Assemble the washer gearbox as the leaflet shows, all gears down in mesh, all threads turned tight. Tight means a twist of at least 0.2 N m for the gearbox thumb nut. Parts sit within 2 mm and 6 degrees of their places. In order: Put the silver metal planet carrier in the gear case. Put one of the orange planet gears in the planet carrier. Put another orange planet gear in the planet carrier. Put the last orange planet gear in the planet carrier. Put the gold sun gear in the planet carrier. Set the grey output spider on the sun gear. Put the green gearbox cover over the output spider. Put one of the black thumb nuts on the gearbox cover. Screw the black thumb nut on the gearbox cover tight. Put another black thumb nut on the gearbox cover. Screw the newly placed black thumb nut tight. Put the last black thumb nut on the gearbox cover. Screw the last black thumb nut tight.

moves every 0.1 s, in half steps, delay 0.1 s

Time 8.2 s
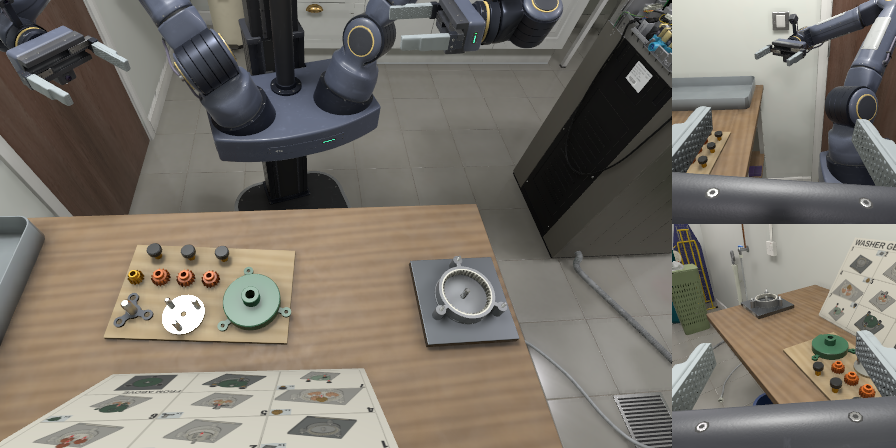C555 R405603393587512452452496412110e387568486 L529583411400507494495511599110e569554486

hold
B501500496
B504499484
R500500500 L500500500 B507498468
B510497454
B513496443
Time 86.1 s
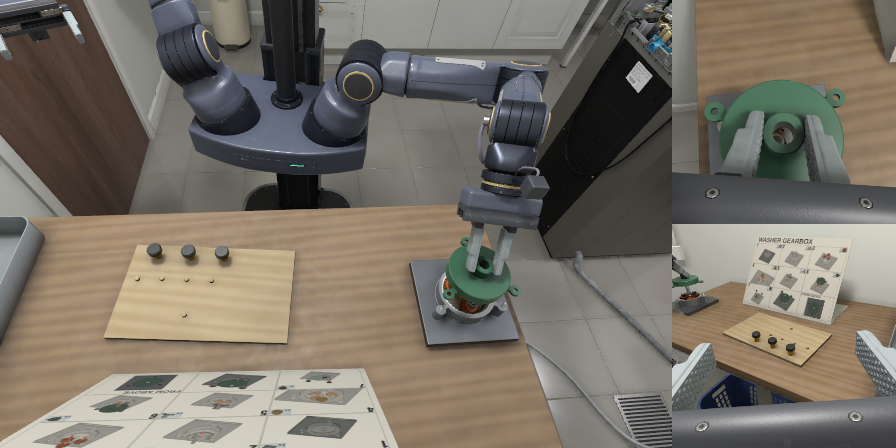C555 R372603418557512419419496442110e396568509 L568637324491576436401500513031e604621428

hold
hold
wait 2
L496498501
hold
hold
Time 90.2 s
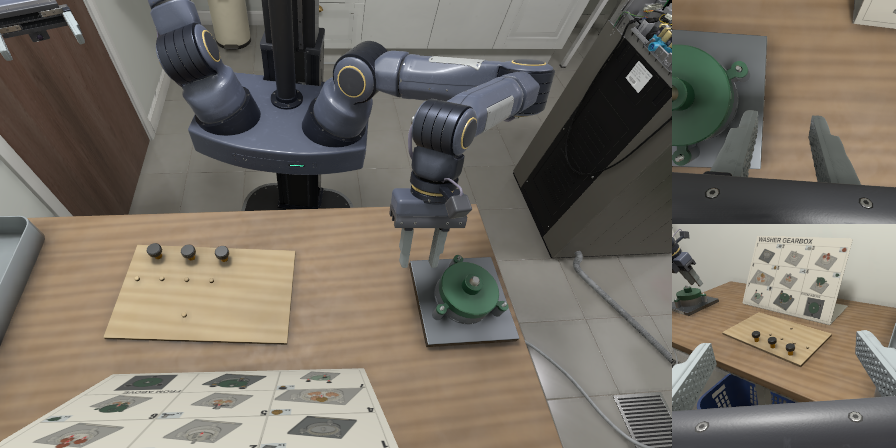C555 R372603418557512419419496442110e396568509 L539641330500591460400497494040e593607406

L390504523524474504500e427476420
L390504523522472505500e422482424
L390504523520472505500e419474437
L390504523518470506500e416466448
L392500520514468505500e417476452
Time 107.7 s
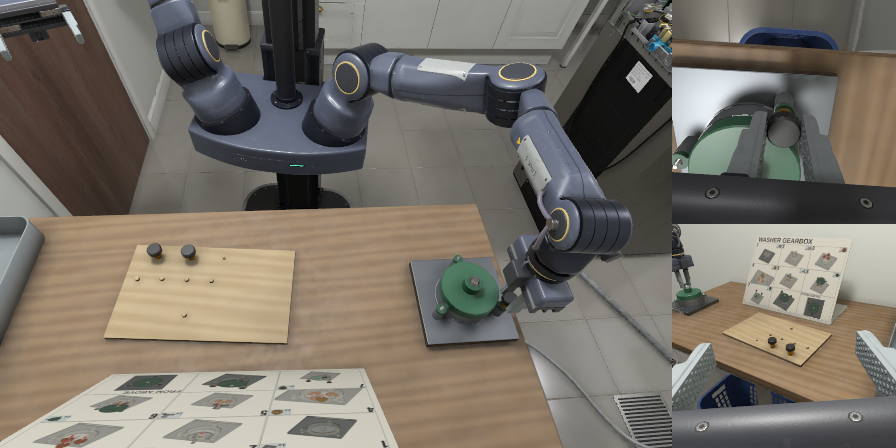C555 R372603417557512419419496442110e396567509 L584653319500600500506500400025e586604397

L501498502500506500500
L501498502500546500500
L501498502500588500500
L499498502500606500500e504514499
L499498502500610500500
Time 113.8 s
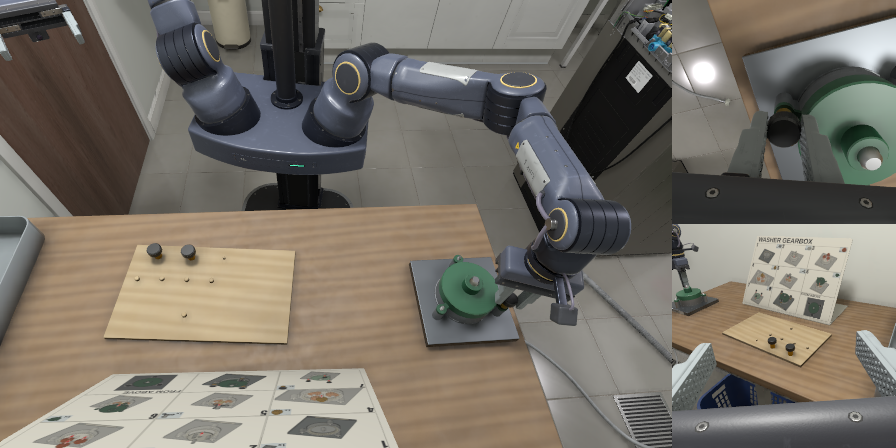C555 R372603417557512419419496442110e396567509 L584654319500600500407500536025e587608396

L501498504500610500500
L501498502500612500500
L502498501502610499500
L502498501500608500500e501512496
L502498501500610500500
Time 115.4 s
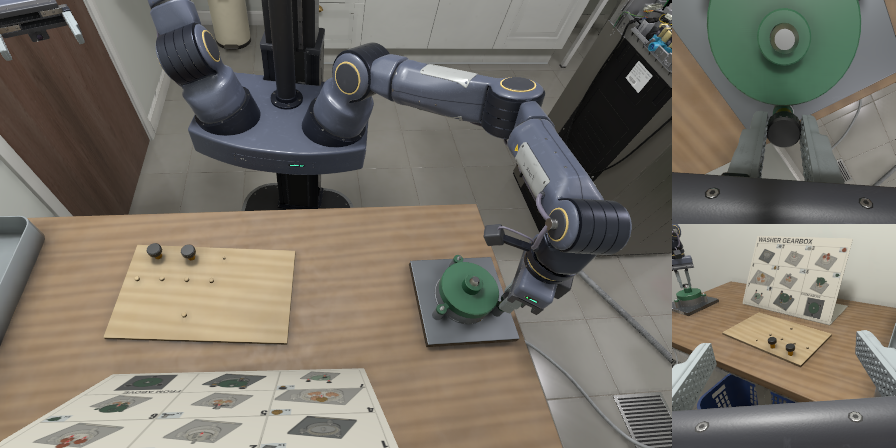C555 R372603417557512419419496442110e396567509 L584653319500600500546500589030e587610396

L499500502500394500500
L501500502500390500500
L500498500500390500500e498498499
L498498501498390501500
L498498501498390501500
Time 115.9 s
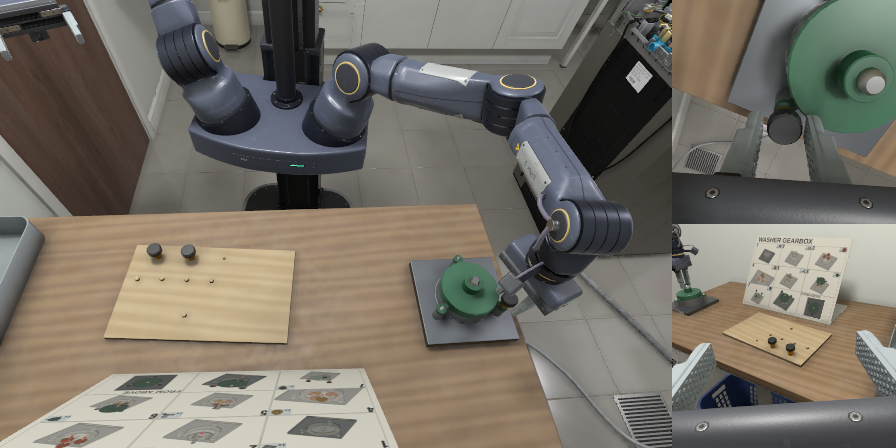C555 R372603417557512419419496442110e396568509 L584654319500600500450499586032e587609396

L501498502500390500500
L501498502500392500500e499500498
L499498502500390500500
L499498502500388500500
L501498502499392498500
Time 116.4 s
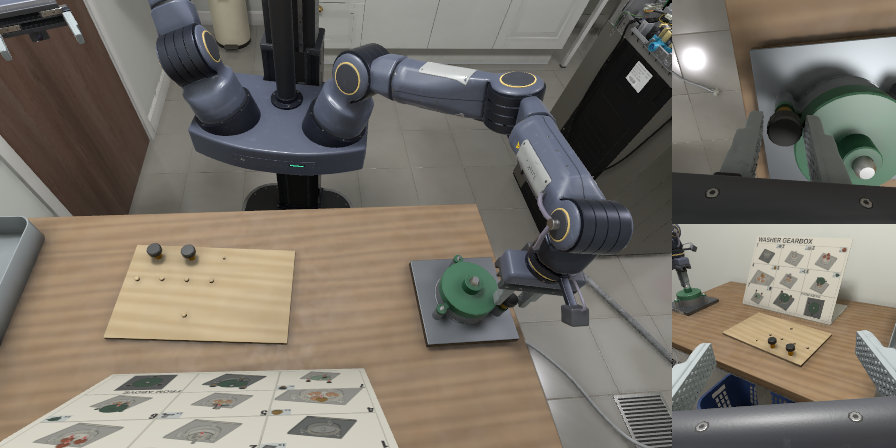C555 R372603417557512419419496442110e396568509 L584653319500600500400500501032e587608396

L501498502499390498500
L499498502500390500500e500498500
L498498501500390500500
L500498500500390500500
L501498502500388500500
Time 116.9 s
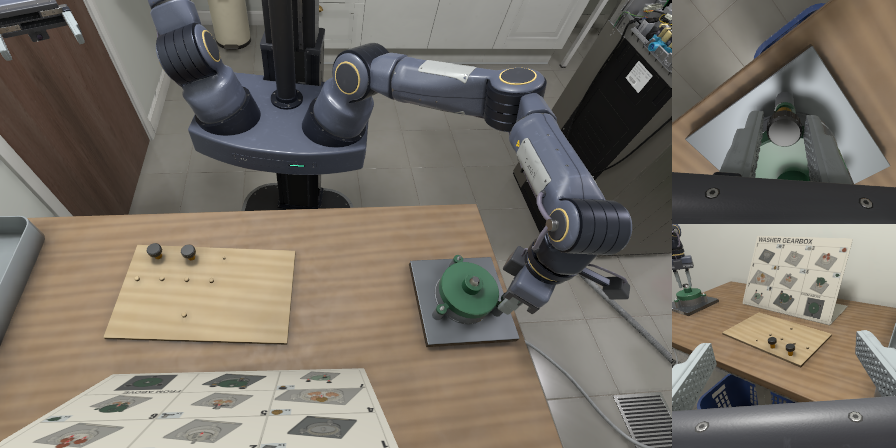C555 R372603417557512419419496442110e396567509 L584654319500600500448500414032e586606396

L501498502500396500468
L499498502500438500500
L499498502500474500500
L501500502
L501500502500506500500
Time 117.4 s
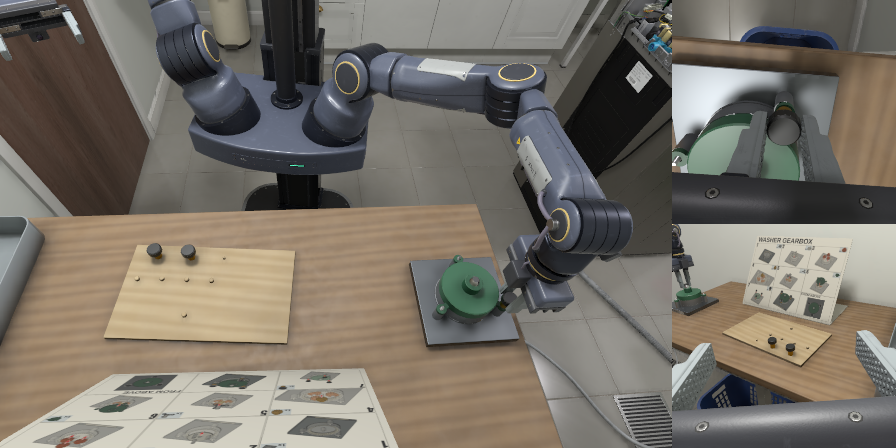C555 R372603417557512419419496442110e396567509 L584653319500600500507500400025e586604396

L501500502500546500500
L501500502500588500500e504512499
L501500502500608500500
L501500502500608500500
L501500502500610500500
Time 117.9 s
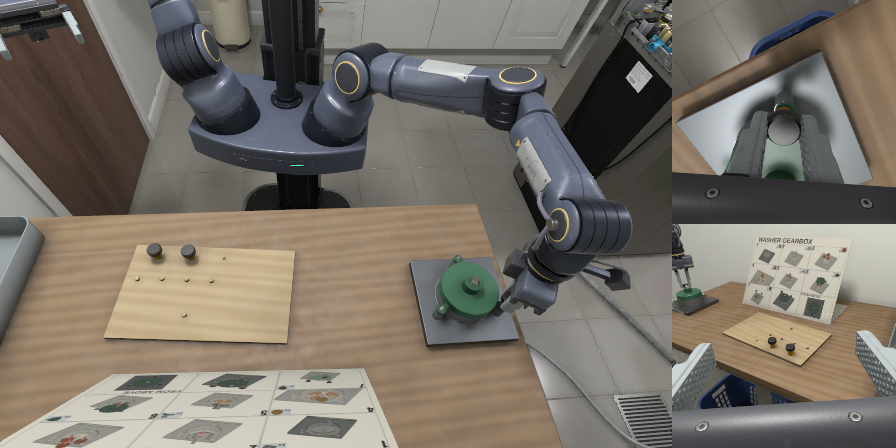C555 R372603417557512419419496442110e396567509 L584653319500600500446500416024e586606396

L501498502500612500500
L501498502500610500500
L501498502500610500500e502510499
L501498502500612500500
L501498502501610502500
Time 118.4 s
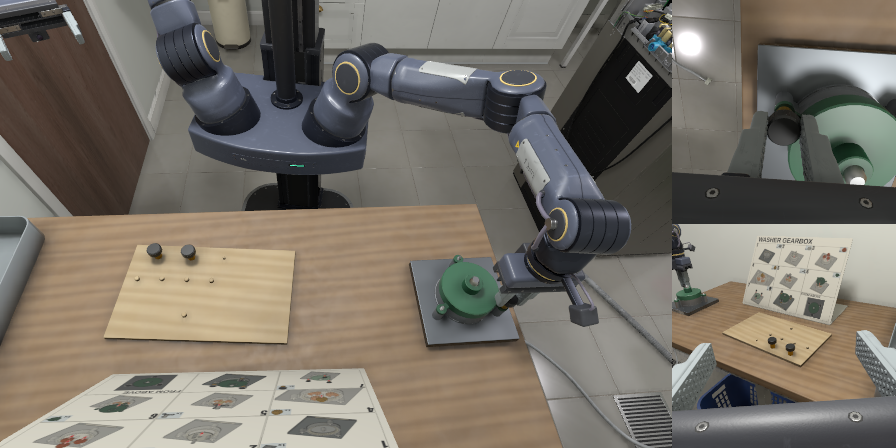C555 R372603417557512419419496442110e396568509 L584653319500600500400500505024e587607396

L501498502501612502500
L501498502500610500500
L501498502500612500500
L501498502500612500500e501508498
L501498502502612499500
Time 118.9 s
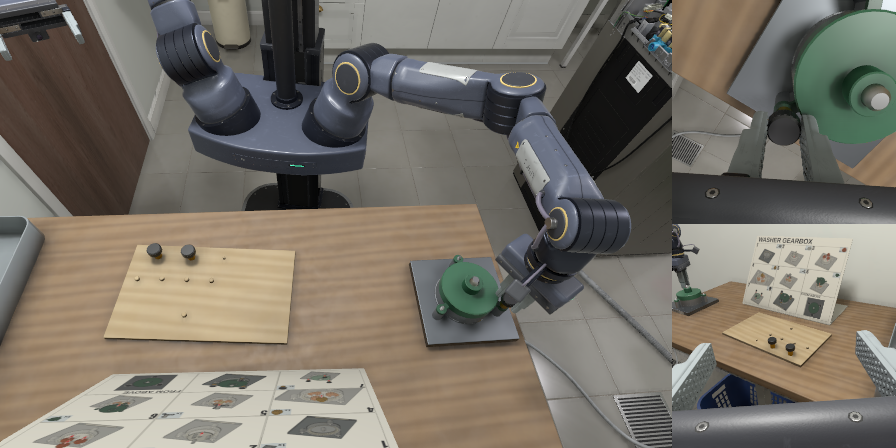C555 R372603417557512419419496442110e396568509 L584653319500600500454500589024e587608396

L501498502502610499500
L501498502502612499500
L501498502502602499500
L501498502502564499500
L501498502502524499500
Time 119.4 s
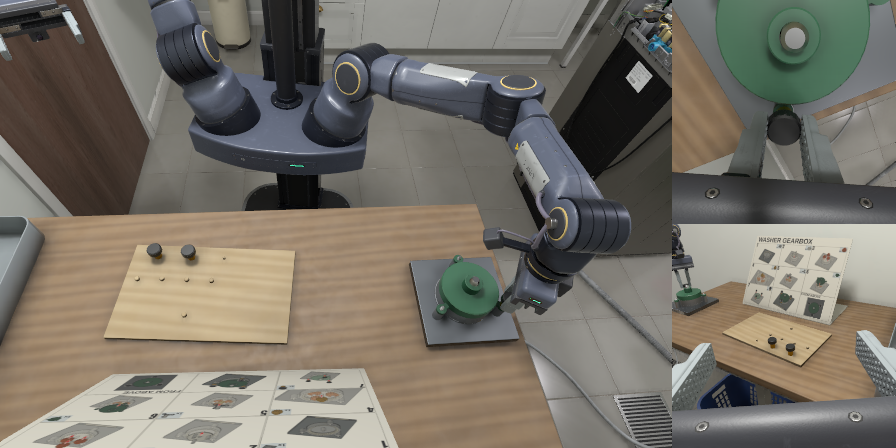C555 R372603417557512419419496442110e396568509 L584653319500600500548500588024e587609396

hold
hold
L501498502500498500510
L502498501500490500508
L502498501502452499500e497502497
L501498502500412500500
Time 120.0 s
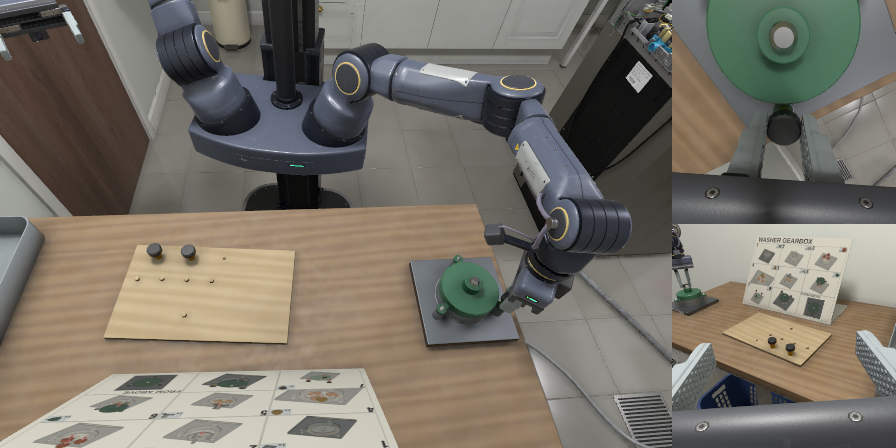C555 R372603417557512419419496442110e396568509 L584653319500600500549500587031e587609396

L498498501500396500500
L499498502500390500500
L499498502500390500500e500500500
L499498502500390500500
L499500502500390500500
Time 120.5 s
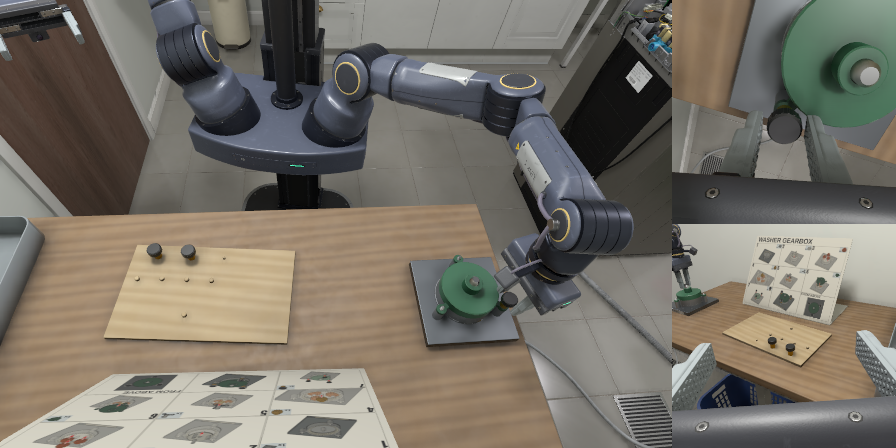C555 R372603417557512419419496442110e396568509 L584653319500600500459500591032e587609396

L500498500499388498500
L501498502499388498500
L499498502500390500500e501498502
L499498502500392500500
L500498500500392500500
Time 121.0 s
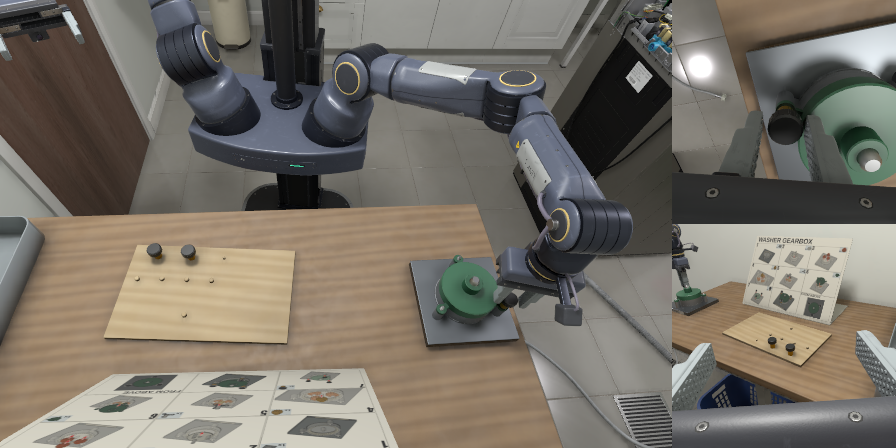C555 R372603417557512419419496442110e396568509 L584653319500600500401500510032e586607396

L500498500499390498500
L501498502499390498500e501498502
L499498502498390501500
L499500502500390500500
L501498502500388500500
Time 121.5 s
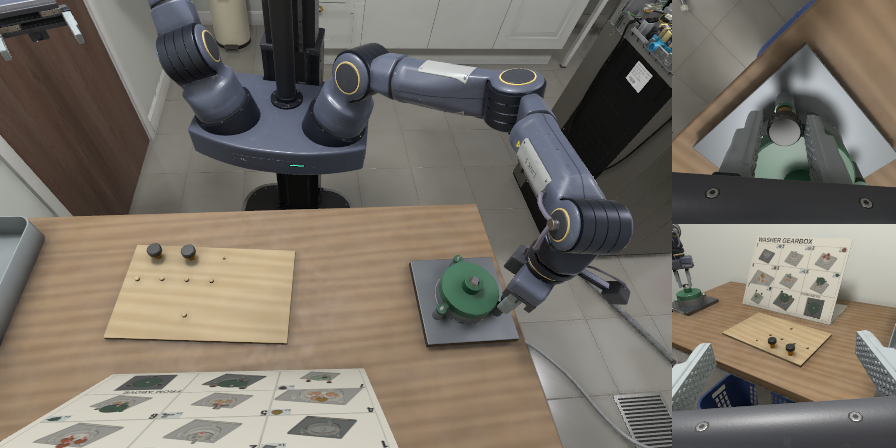C555 R372603417557512419419496442110e396567509 L584653319500600500440500420032e586606396

L501498502499398498468
L501498502500438500500
L498498501500476500500
L499498502500494500500
L499498502500504500500
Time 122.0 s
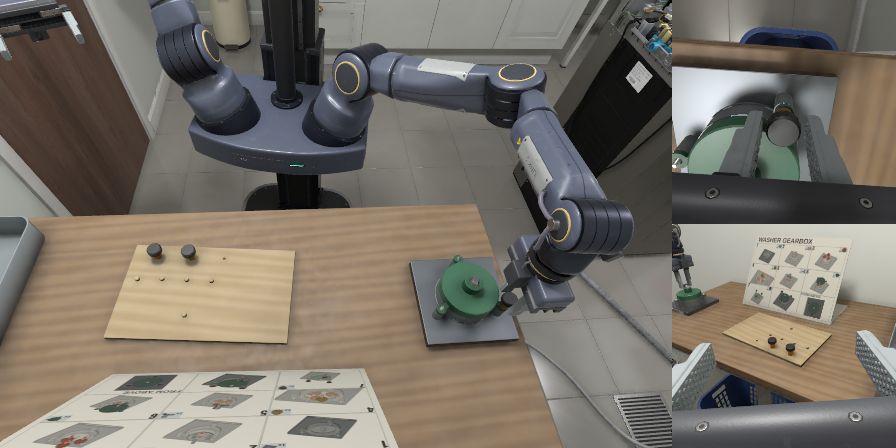C555 R372603417557512419419496442110e396567509 L584653319500600500506500400032e586604396

L501498502500546500500
L501500502500588500500e504512499
L501500502500606500500
L501500502500610500500
L501500502500612500500
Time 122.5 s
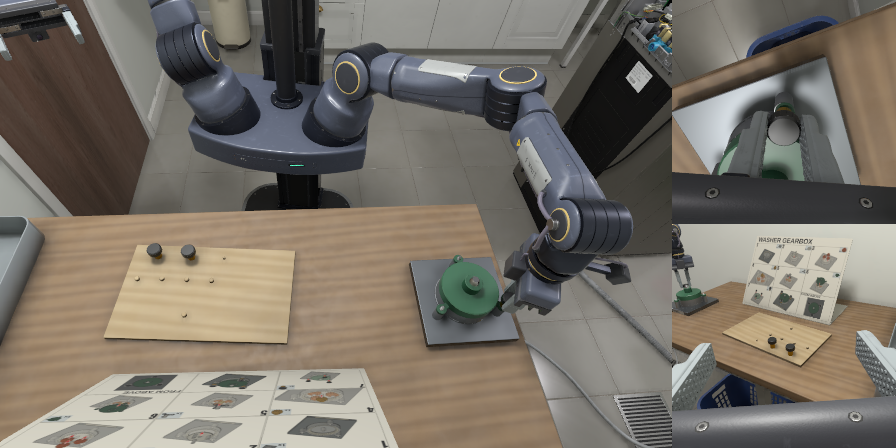C555 R372603417557512419419496442110e396567509 L584653319500600500455500411025e586606396

L501500502500610500500
L501500502500612500500
L501500504500610500500e504512499
L501500504500614500500
L501500504500610500500
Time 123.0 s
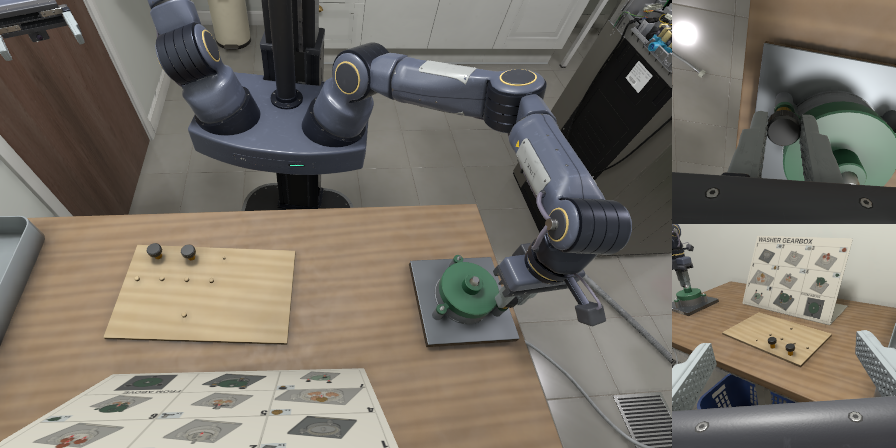C555 R372603417557512419419496442110e396567509 L584653319500600500400500495025e587607396

L501500504500608500500
L503500503502612499500
L503500503502612499500
L503498503502612499500
L503498503502612499500e501512496
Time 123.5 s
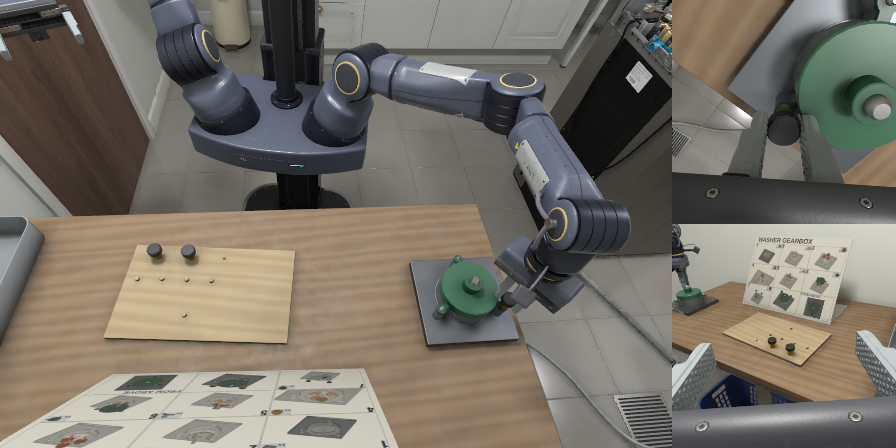C555 R372603417557512419419496442110e396567509 L583653319500600500445500583025e587608396

L503498503502610499500
L502498501502608499500
L502498501502602499500
L502498501502564499500
hold
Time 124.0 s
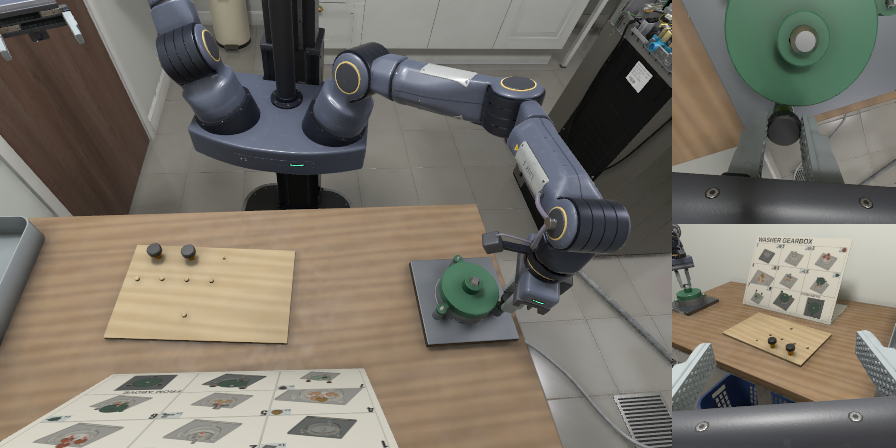C555 R372603418557512419419496442110e396567509 L583653319500600500543500590025e587610396

L502498501500502500500
hold
hold
L502498501500498500510
L502498501500490500508
L502498501502452499500
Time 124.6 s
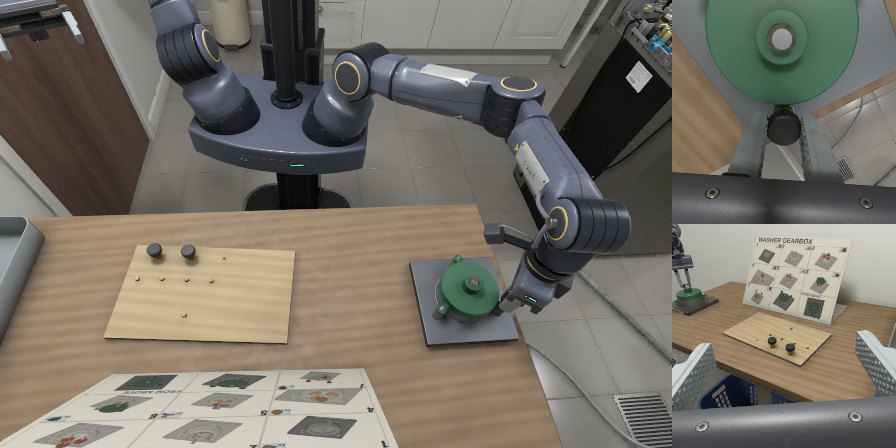C555 R372603417557512419419496442110e396567509 L583653319500600500551500586024e587610396

L502498501502410499500
L500498500500392500500
L500498500498390499500e501500502
L499498502499390498500
L499498502500390500500
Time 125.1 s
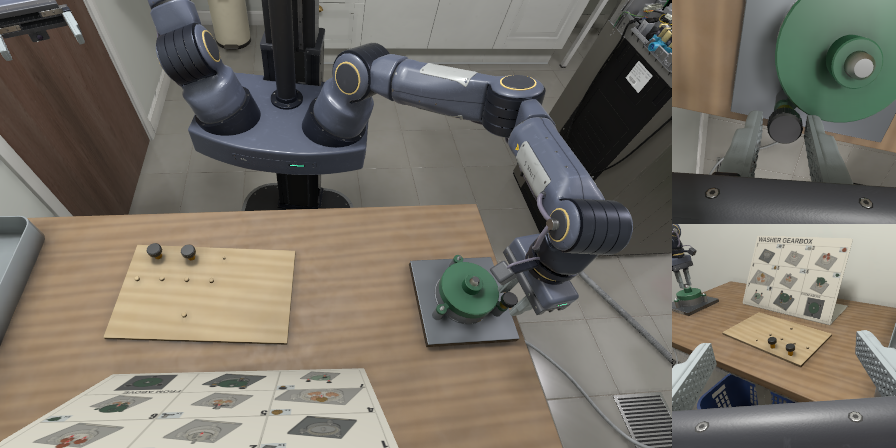C555 R372603417557512419419496442110e396568509 L584654319500600500468500595032e587609396

L500498500498392501500
L501498502498388501500
L499498502500390500500
L499498502500390500500e500498500
L498498501500390500500
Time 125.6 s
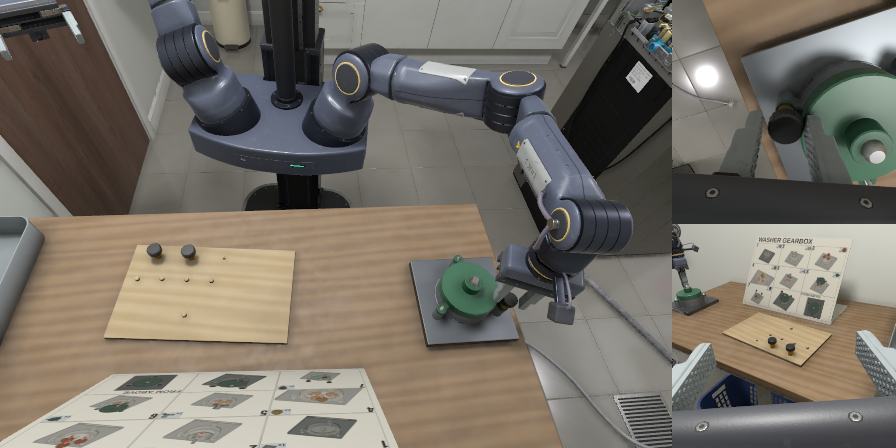C555 R372603417557512419419496442110e396568509 L584653319500600500402500521032e587607396

L501500502500392500500
L501498502499390498500
L501498502499390498500e500498500
L498498501500392500500
L499498502500390500500
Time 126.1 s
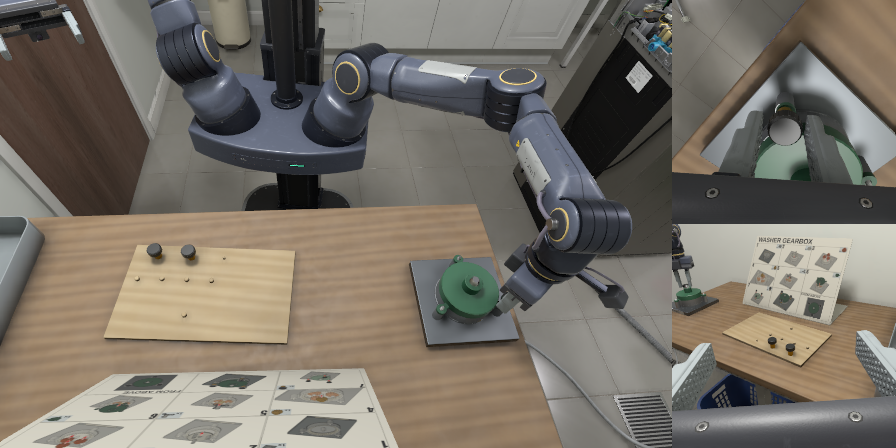C555 R372603417557512419419496442110e396567509 L584653319500600500432500427032e586606396

L501498502500388500500
L501498502500398500468
L501498502500434500500
L499498502500474500500
hold
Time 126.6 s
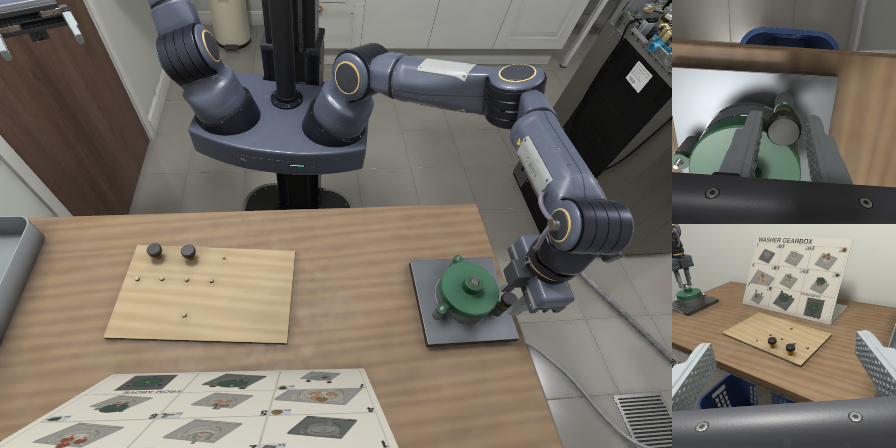C555 R372603417557512419419496442110e396567509 L584653319500600500506500400032e586604396

L501500502500506500500
L501500502500546500500
L501500502500588500500
L501500502500606500500e504512499
L501498502500610500500
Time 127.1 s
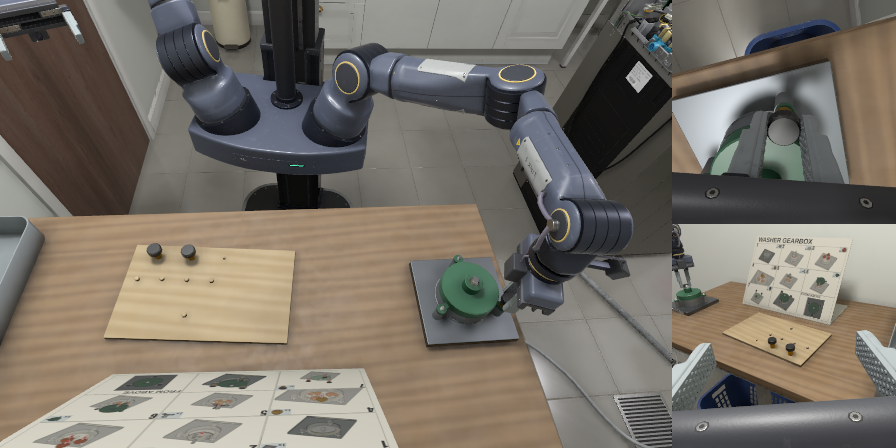C555 R372603417557512419419496442110e396567509 L584653319500600500464500407025e586605396

L501498502500610500500
L501498502500610500500
L501498502500612500500
L501498504500610500500
L501498504500610500500e504514499
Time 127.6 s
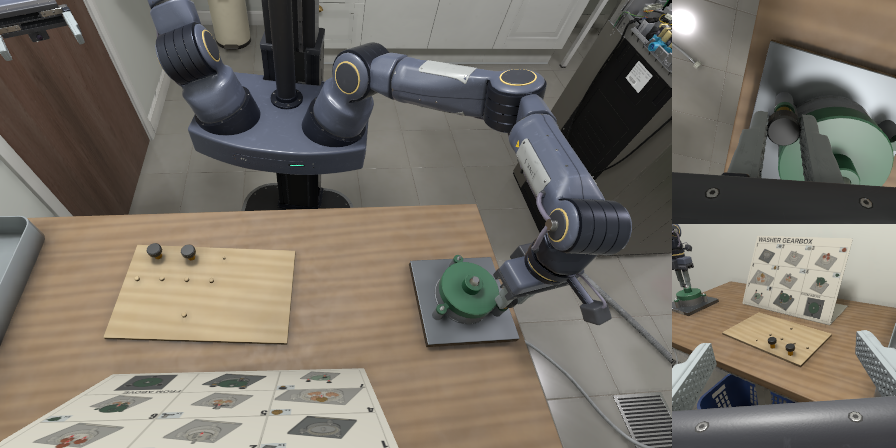C555 R372603417557512419419496442110e396567509 L584653319500600500401500485025e586606396

L501498504501610502500
L501498504501612502500
L501498504500610500500
L503498503500610500500
L503498503502610499500
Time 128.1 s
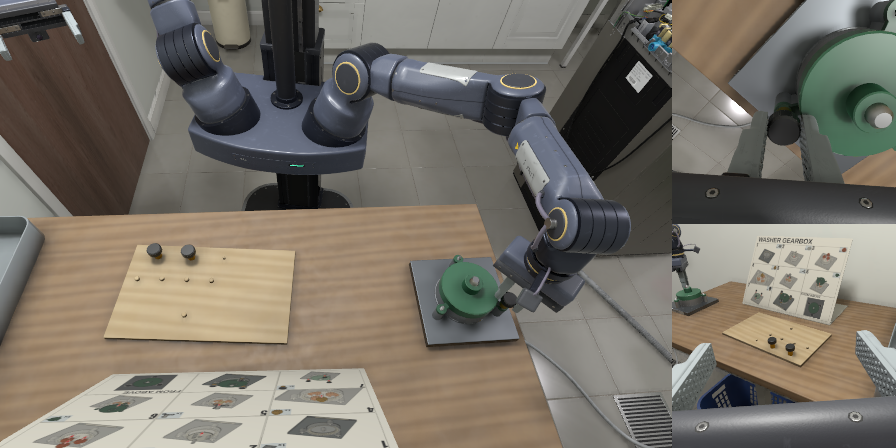C555 R372603417557512419419496442110e396567509 L583653319500600500437500578025e587609396

L503498503502610499500
L503498503502612499500
L502498501500612500500
L501498502500606500500e501510498
L499498502500568500500
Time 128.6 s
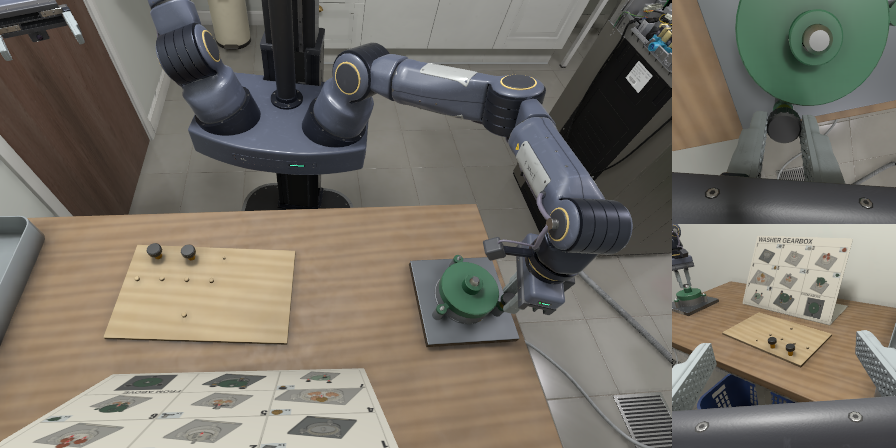C555 R372603417557512419419496442110e396567509 L584653319500600500533500594025e587609396

L499498502501528502500
L499498504
hold
L499498504500502500510
hold
hold
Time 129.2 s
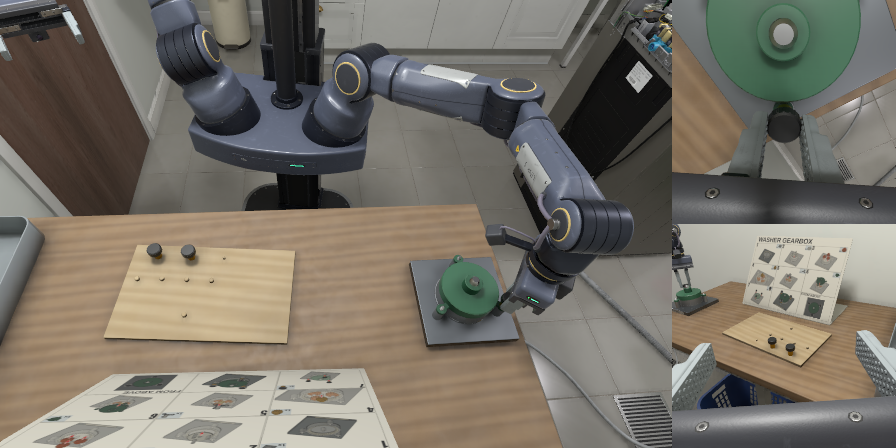C555 R372603417557512419419496442110e396567509 L584653319500600500551500586025e587610396

hold
hold
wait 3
L496498501
hold
hold
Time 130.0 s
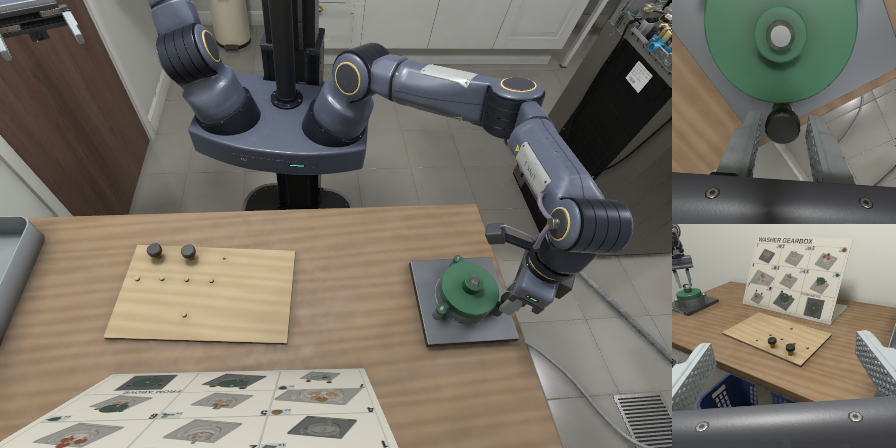C555 R372603417557512419419496442110e396567509 L584653319500600500552500586035e587610396

hold
L500476500
L494452502500498500505
L470440506499490498500e485460500
L443444513499482498500e487452506
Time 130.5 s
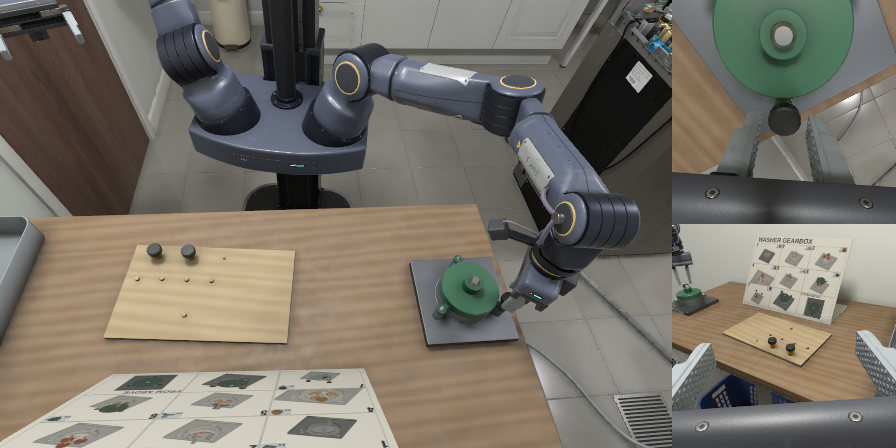C555 R372603417557512419419496442110e396567509 L583649319499600500551500586035e586608395

L418466518500472500500e489450511
L402490520501466502500e490460509
L394500520500464500500
L392502520500464500500
L392502520501464502500
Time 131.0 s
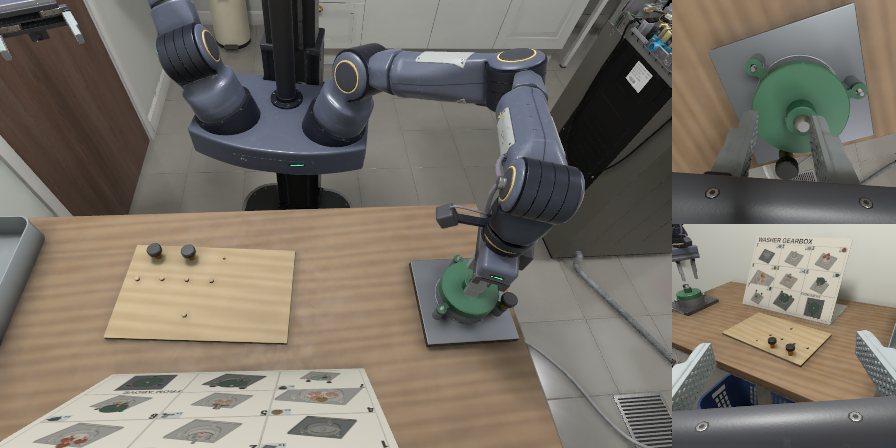C555 R372603417557512419419496442110e396567509 L561641323500600500527500596040e583597397

L394502522501464502500
L392502520500464500500
L395500519500464500500e471494475
L394500520499462502500
L394502520499462502500
